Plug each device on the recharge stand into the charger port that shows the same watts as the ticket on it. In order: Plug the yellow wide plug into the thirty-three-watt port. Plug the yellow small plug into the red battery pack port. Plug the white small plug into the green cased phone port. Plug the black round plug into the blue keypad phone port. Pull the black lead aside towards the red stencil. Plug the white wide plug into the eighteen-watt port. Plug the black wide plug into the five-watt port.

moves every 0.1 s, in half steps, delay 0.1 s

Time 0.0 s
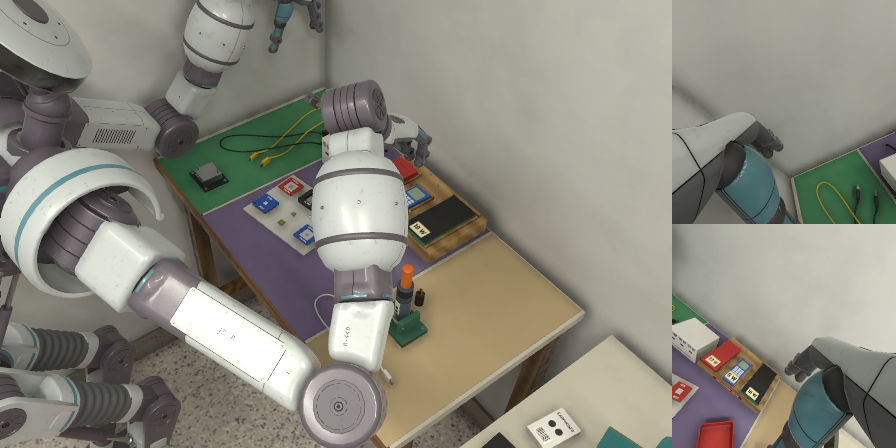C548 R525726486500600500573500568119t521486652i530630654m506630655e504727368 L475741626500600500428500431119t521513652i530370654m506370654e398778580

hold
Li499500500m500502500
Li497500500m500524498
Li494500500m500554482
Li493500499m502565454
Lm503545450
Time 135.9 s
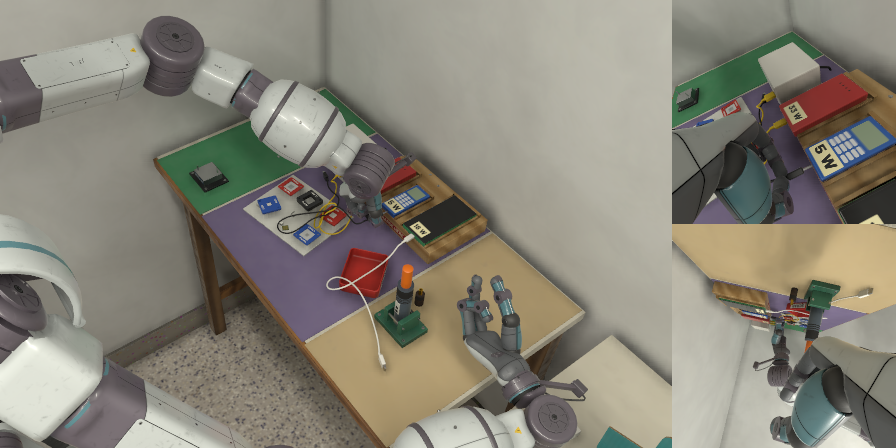C548 R567748436489431572442563552012t521535653i523581655m509555593e481756346 L521801525528595488556474421000t524450634i528432636m509446587e421692529

L506500505
L504500504
hold
L501498501
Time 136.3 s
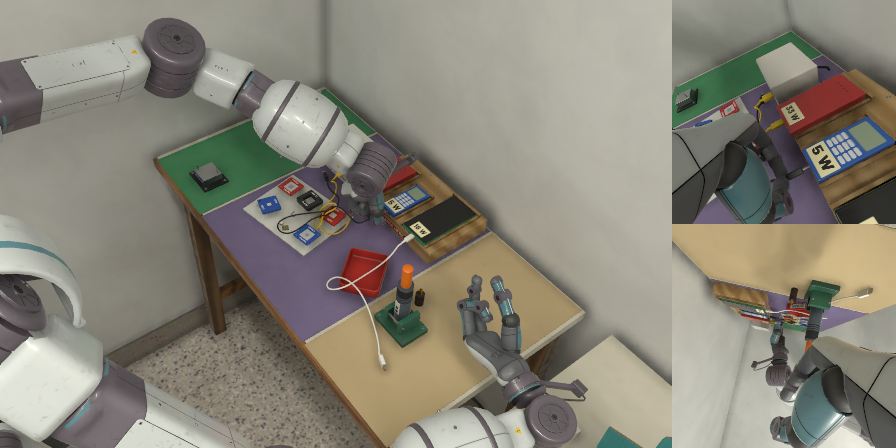C548 R567748436489431572442563552012t521535653i523581655m509555593e481756346 L522801526528595488556474421000t524450634i528432636m509446587e421693528

Lt501494497
Li501506497m500500499
Lt501493496
L504500504i501507497
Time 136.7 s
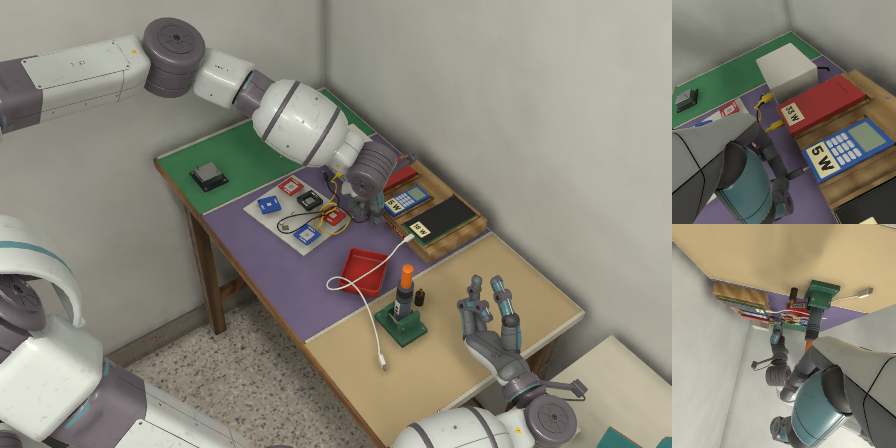C548 R567748436489431572442563552012t521535653i523581655m509555593e481756346 L522801526528595488556474421000t524450634i528432636m509446586e421693528

L509500505500498500500t501492496
L512500508i501507496
L513500510t501491495i501508496
L513500510499498501500i502508495
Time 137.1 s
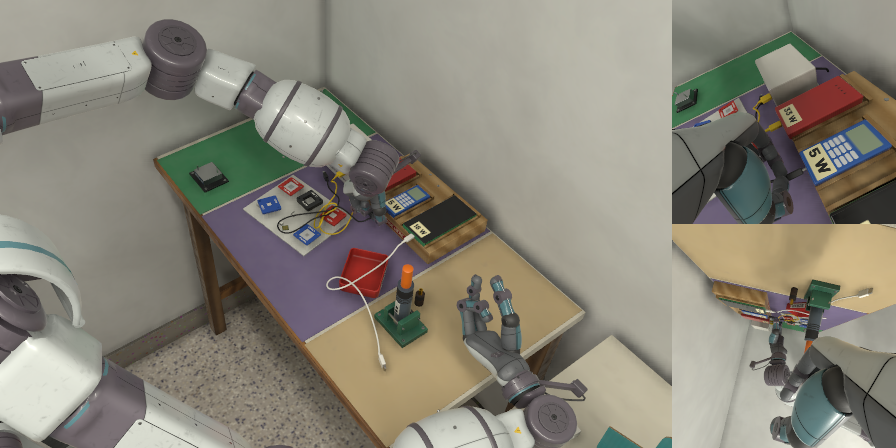C548 R567748436489431572442563552012t521535653i523581655m509555593e481756346 L523801527528595488557474422000t524450634i527433636m509446586e422693528

L516500512t502490494i502509495
L517498514
L517500511t502489494i502510494
L519500515i502511494
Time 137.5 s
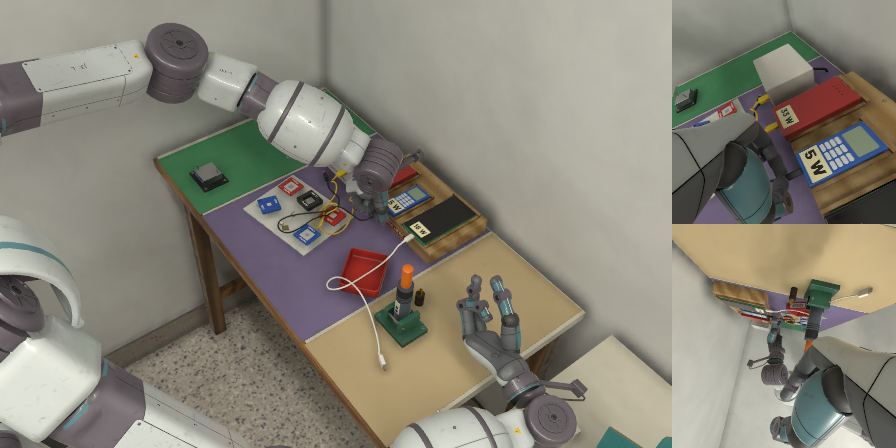C548 R567747436489431572442563552012t521535653i523581655m509555593e481756346 L524801528528595488558474423000t523449634i528432636m509446586e424694526

L522500518t502488494m500500499
L522500518t503488493i502512493
L520502514t505487493
Li503514492m500499499
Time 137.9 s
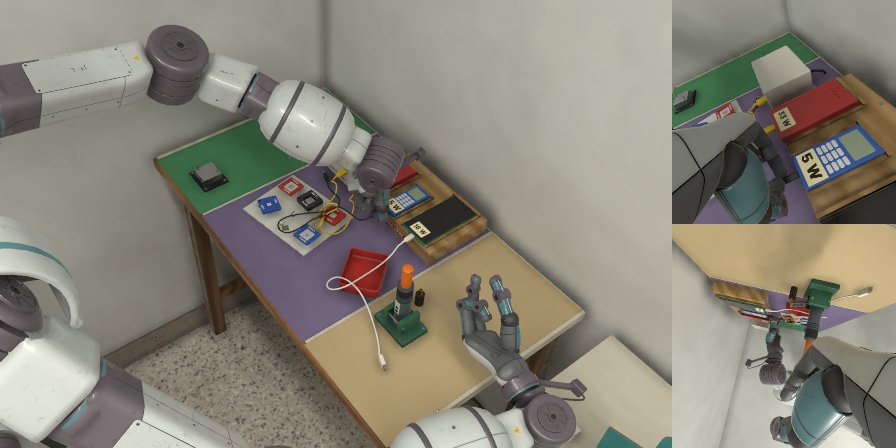C548 R567747436489431572442563552012t521535653i523581655m509555593e481756346 L525800529528595488558474423000t518449633i527432636m509446585e424694525

Lt509486493
hold
L517502511t509486492i503515491m500500499
L520502514
L523502514t510485491i503516490m500500499
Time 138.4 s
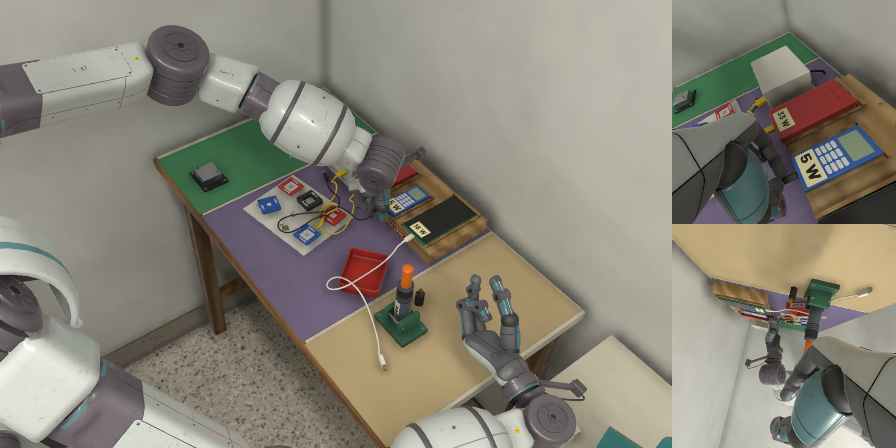C548 R567747436489431572442563552012t521535653i523581655m509555593e481756346 L526800529528595488558474423000t516448633i528432636m509445584e424694525

hold
Lt511484491i502517490m500500499
L519502512
Lt512483490i503518489m500500499
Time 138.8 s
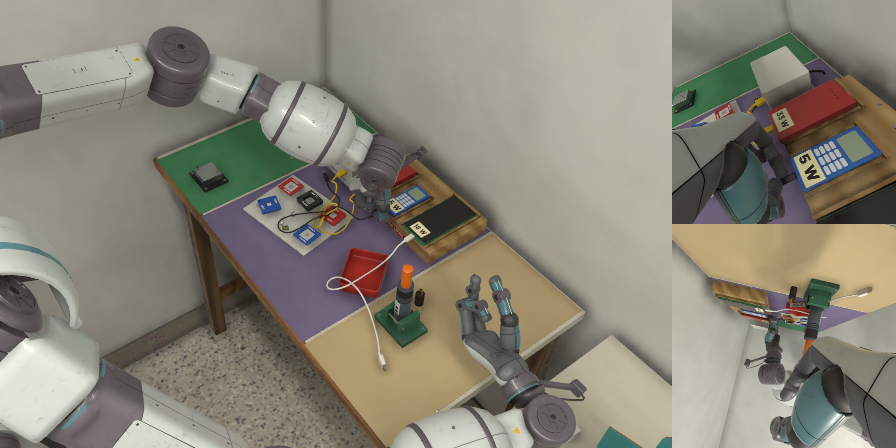C548 R567747436489431572442563552012t521535653i523581655m509555593e481756346 L526800529528595488558474423000t515448633i529432636m509445583e425695524

L520502514
L522502515t513482490i503519488m500500499
hold
Lt514481489i505520487m500500499
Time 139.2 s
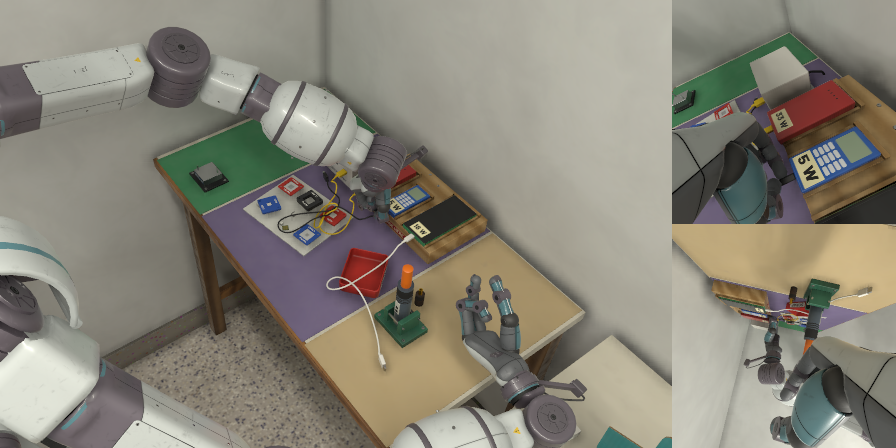C548 R567747436489431571442563552012t521535653i523581655m509555593e481756346 L526800530528595488558474423000t513448633i527432636m509445582e425695524

hold
Lt514480488i505521486
hold
L517502511
L513502507t514479487i505522485m500499499
L507502504
L503502500t514478486i505523484m500500499
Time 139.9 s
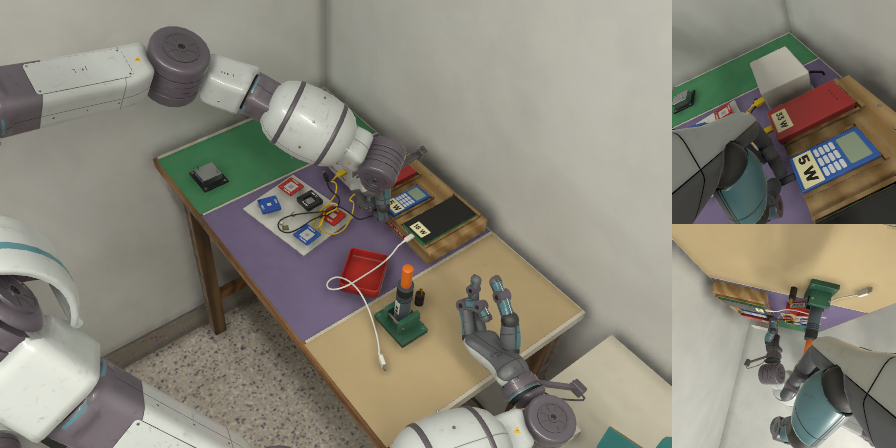C548 R567747436489431572442563552012t521535653i523581655m509555593e481756346 L526801530528595489558474423000t514447632i527433636m509444581e425694525

L500500497
L498500493t514477486i505523484m500500499
L498500493
Lt512480487i504521485
